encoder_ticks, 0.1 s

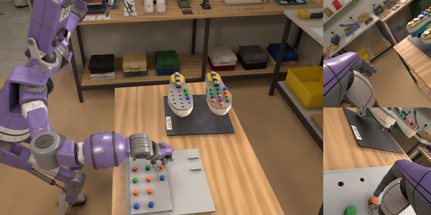R joints 108 75 -73 79 112 -61 -45, 559 -411 34, 3 2 -100, 75 66 4, 9, tips 15 28 124, 15 62 125, 6 43 74, -10 40 66. L joints 159 70 -67 105 95 -110 35, 421 330 358, 0 0 -100, -100 0 0, 96, tips 15 12 123, 21 -106 124, 4 -106 125, -13 -107 122. Torso joints 300. Base. Camera 494 -1205 911, 7 79 -60, 100 -10 -1
3282,2896,1217,2946,3322,1358,1539,9,15,28,124,15,62,125,6,43,74,-10,40,66,3855,2847,1288,3240,3124,794,2449,96,15,12,123,21,-106,124,4,-106,125,-13,-107,122,300,0,0,2048

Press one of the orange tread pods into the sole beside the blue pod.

3282,2896,1217,2946,3321,1359,1539,4,15,32,124,16,57,125,6,43,74,-10,40,66,3855,2847,1288,3240,3124,794,2449,96,15,12,123,21,-106,124,4,-106,125,-13,-107,122,300,0,0,2048
